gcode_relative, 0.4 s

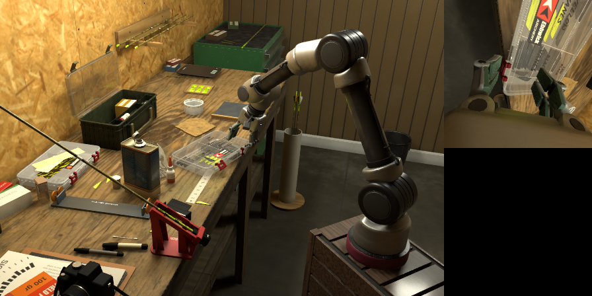R 391 -679 62, 17 -34 -92, 40 -83 38, 70. Camera 1215 690 852, -43 -78 -46, -88 47 2

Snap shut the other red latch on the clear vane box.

G91 G1 X66.7 Y29.5 Z24.3 A0.0 B0.0 C0.0 S83.7
